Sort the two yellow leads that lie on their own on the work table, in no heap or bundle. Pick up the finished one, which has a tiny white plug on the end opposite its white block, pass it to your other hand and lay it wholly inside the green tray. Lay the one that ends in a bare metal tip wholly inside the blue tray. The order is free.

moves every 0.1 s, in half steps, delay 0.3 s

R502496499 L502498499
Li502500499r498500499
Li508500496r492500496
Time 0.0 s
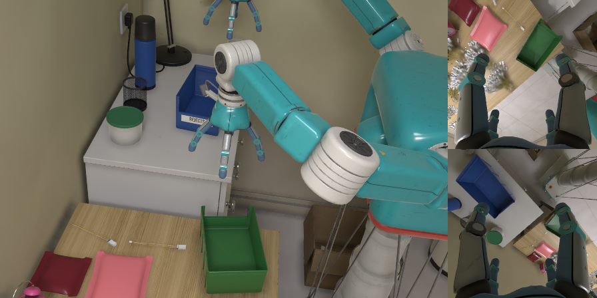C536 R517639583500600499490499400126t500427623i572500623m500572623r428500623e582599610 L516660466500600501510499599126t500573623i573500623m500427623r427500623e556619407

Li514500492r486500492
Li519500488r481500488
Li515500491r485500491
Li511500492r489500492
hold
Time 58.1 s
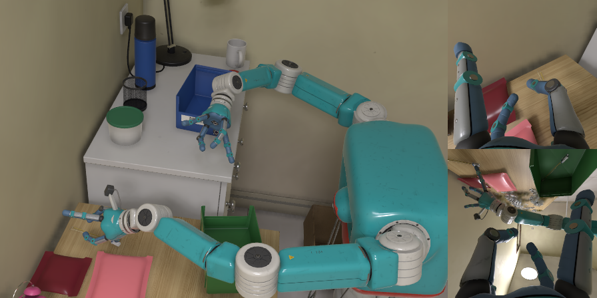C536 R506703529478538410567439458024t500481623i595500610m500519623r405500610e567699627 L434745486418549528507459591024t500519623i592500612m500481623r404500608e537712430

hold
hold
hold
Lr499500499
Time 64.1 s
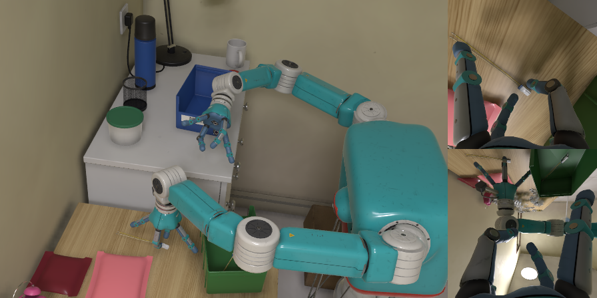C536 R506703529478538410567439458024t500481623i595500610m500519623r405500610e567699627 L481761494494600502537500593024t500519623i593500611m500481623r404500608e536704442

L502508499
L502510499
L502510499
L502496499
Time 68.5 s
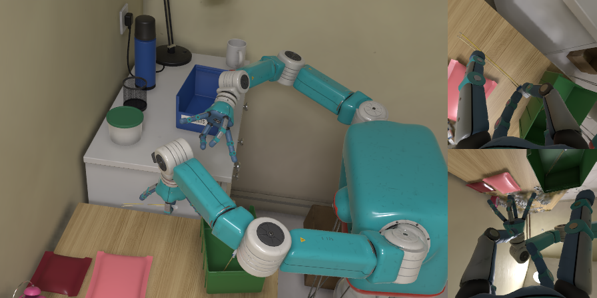C536 R506699526470541414557435449024t500481623i595500610m500519623r405500610e567690625 L486728494497596528520473594006t500509623i578500621m500490623r420500621e538692429

R481508445 L519438503532480497500
R482514451 L516450504526486497500
R484514463 L511466503518490499500
R488512472500500500500 L509478502510494499500
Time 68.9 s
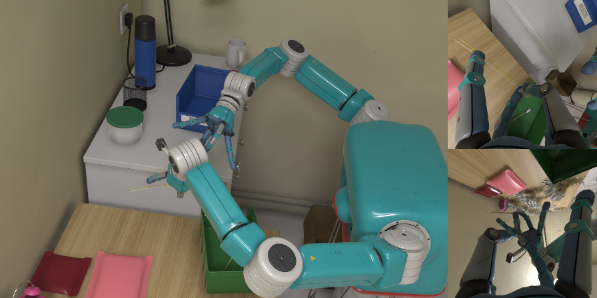C536 R502696513459546422539431439024t500481623i595500610m500519623r405500610e565676616 L492709496490581558500442581006t500509623i578500621m500490623r420500621e541691416

R493508481 L504488501
R497504488 L502494501502500499500
hold
R502498499
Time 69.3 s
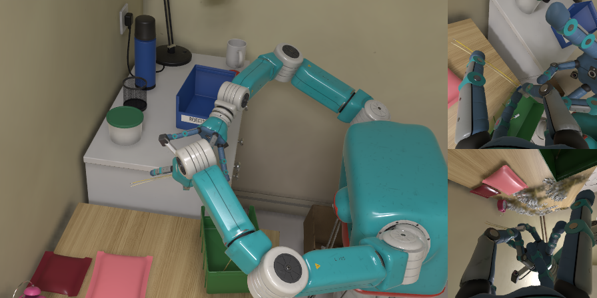C536 R499699505459547422538431439024t500481623i595500610m500519623r405500610e561677607 L494703496487574566494433574006t500509623i578500621m500490623r420500621e543691411

hold
L502498499
hold
hold
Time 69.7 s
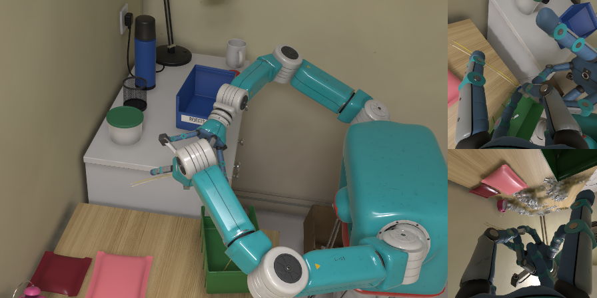C536 R498700504459546422538431439024t500481623i595500610m500519623r405500610e560677606 L494702496487573567494432573006t500509623i578500621m500490623r420500621e543692411

R501500498
R498502494
R497506490
R497508488499500498500
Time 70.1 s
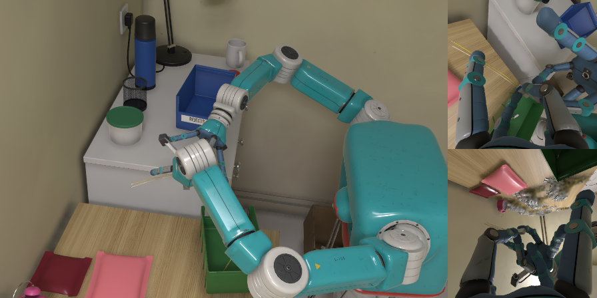C536 R498700504459546422538431439024t500481623i595500610m500519623r405500610e560677606 L494703496488573567494432573006t500509623i578500621m500490623r420500621e543692411

R495508489
R495506491
R498504492
hold
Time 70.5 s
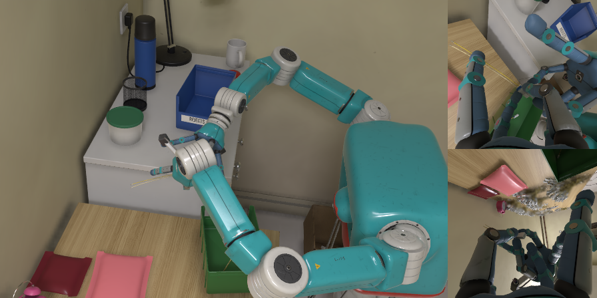C536 R497702502459547422538430439024t500481623i595500610m500519623r405500610e559678604 L494703496488573567494432573006t500509623i578500621m500490623r420500621e543692410

hold
R502498499t500504500m500496500
Rt500505500m500495500
Rt500505500m500495500
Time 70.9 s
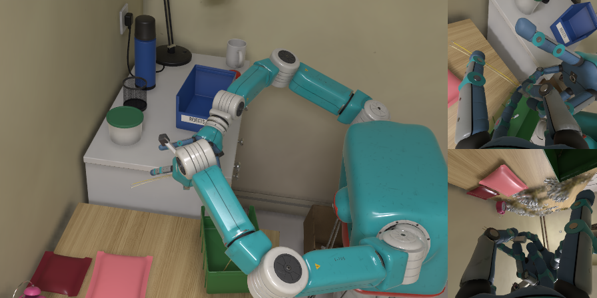C536 R496703501459547421538430439024t500481623i595500610m500519623r405500610e558679602 L494703496488573567494432573006t500509623i578500621m500490623r420500621e543692410

Rt500505500m500495500
Rt500505500m500495500
Rt500505500m500495500
Rt500505500m500494500
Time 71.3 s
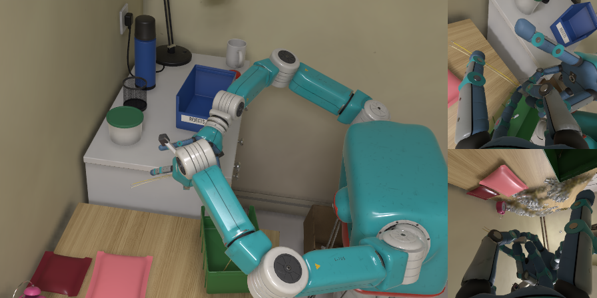C536 R496704501459547422538430439016t500486623i595500610m500515623r405500610e558679602 L494703496488573567494432573006t500509623i578500621m500490623r420500621e543692410

Rt500505500m500499499
Rt500501499m500496498
Rt500504497i501500499m500491495r499500499
Rt500507495i498500502m500485492r502500502
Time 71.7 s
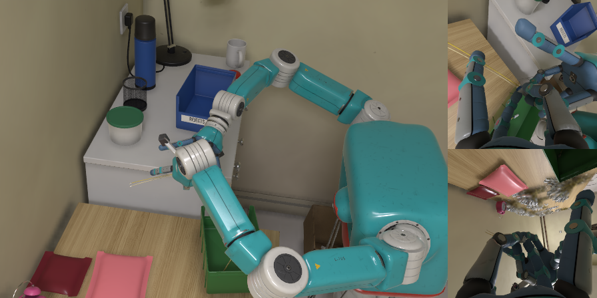C536 R496703501459547421538430439006t500491624i595500610m500511624r405500610e558679602 L494703496488573567494432573006t500509623i578500621m500490623r420500621e543692411

Rt500509495i495500504m500485492r505500504
Ri494500505r506500505
Ri494500505r506500505
Ri495500504r505500504
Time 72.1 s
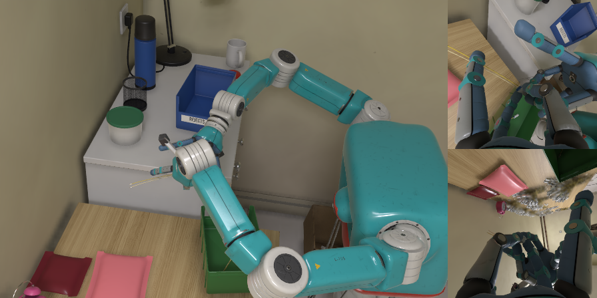C536 R496703501459547422538430439004t500492623i593500611m500510623r407500611e558679602 L494703496488573567494432573006t500509623i578500621m500490623r420500621e543692411

hold
hold
Lt500496498m500506497r497500499
Lt500499500m500501500r499500500
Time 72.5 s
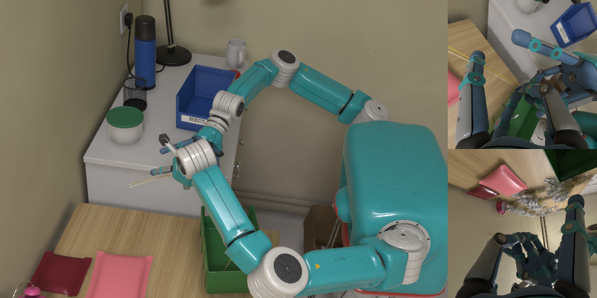C536 R496703501459547422538430439004t500492623i587500616m500509623r413500616e558679602 L494703496488573567494432573006t500509623i578500621m500490623r420500621e543692411

Lt500502500m500498500
Lt500503500m500497500r501500501
Lt500504499m500496499
Lt500505500i505500497m500495500r495500497
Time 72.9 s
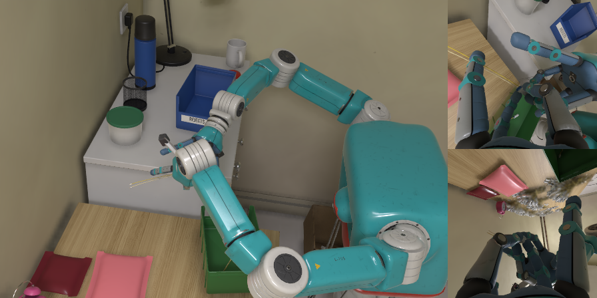C536 R496703501459547422538430439004t500492623i585500617m500509623r415500617e558679602 L494703496488573567494432573008t500510623i578500621m500489623r419500620e543692411

Li510500494r490500493
Li511500493r492500495
L501494498i510500493r490500493
L502490493i508500494r493500495
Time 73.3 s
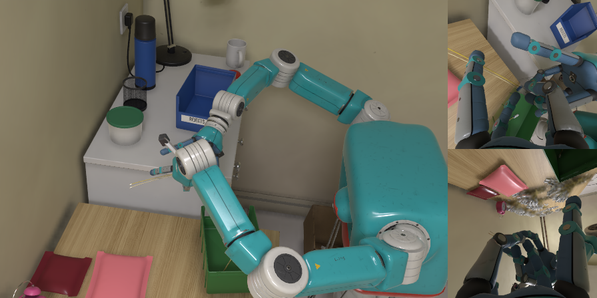C536 R496703501459547422538430439003t500492623i585500617m500509623r415500617e558679602 L494703496488573567494432573017t500515623i580500620m500485623r418500620e544692410

L501480483i507500494
L499468473r497500497
R502490499 L500456463r496500497
R502480499 L503446451i503500497r495500496
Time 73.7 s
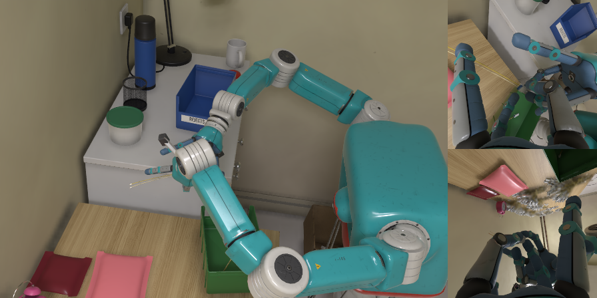C536 R496703501459547422538430439003t500492623i585500617m500509623r415500617e558679602 L494702495488574567494432573020t500516623i592500612m500483623r409500613e544691410

R502462508 L512440445i503500497
R503446524 L522436438
R505446546509496502500 L530436438
R507464569525488501500 L531442441
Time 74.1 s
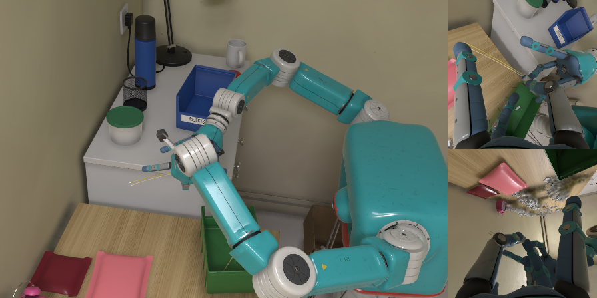C536 R496702501459547421537430439003t500492623i585500617m500509623r415500617e558678602 L493694488488573567494432573020t500516623i593500612m500483623r406500610e546688407

R506480588534482501500 L527450449t500509500m500492500
R507486600532482502500 L522460459t500517500m500483500
R506486604532482502500 L517470470t500524500m500476500
R506484604532482502500 L512478482
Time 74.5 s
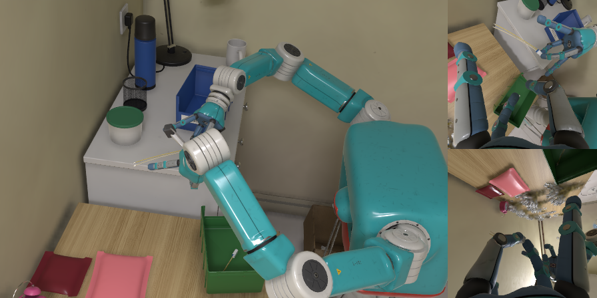C536 R497692513463556426542438433003t500492623i585500617m500509623r415500617e561675607 L499679473487573567494432573020t500516623i592500612m500483623r404500609e551682401

R508484604532484502500 L506488490
R509486606532484502500 L503494497
R508486604532484502500
R508486602532484502500
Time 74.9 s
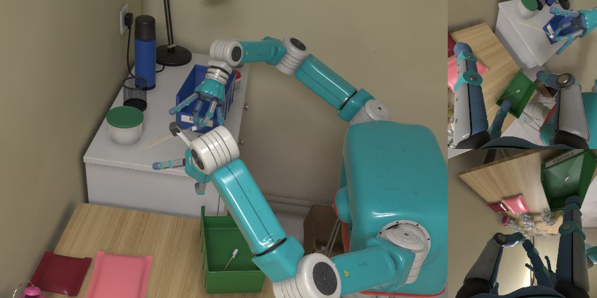C536 R499690536472572437552456427003t500492623i585500617m500509623r415500617e565674614 L502674467487573567494432573065t500540623i592500612m500461623r404500609e554680398

R508486604532484502500
R507486606532484502500
R506486604532482502500
R508486602532482502500
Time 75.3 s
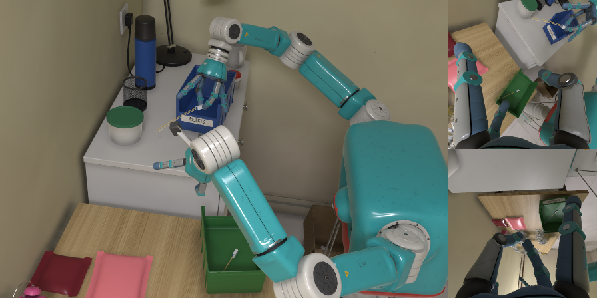C536 R501688560478585452561474425003t500492623i585500617m500509623r415500617e570670618 L502674467487573567494432573070t500542623i592500612m500458623r404500609e554680398

R508486602532484502500
R508484604532484502500
R508486604530484502500
R508486604530484502500
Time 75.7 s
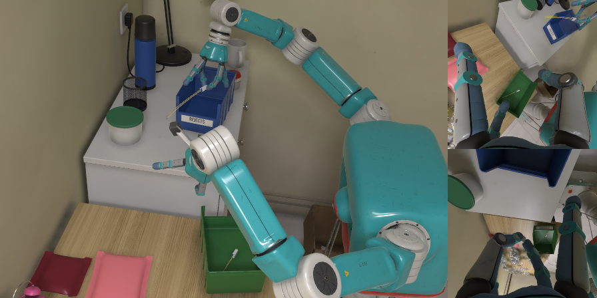C536 R503686584483594471571491430003t500492623i585500617m500509623r415500617e573667620 L502674467487574567494432573070t500542623i592500612m500458623r404500609e554680398

R508486602532484502500
R508486597532484502500t500509494i499500500m500488493r501500500
R508488587528486503500
R506490575523488502500
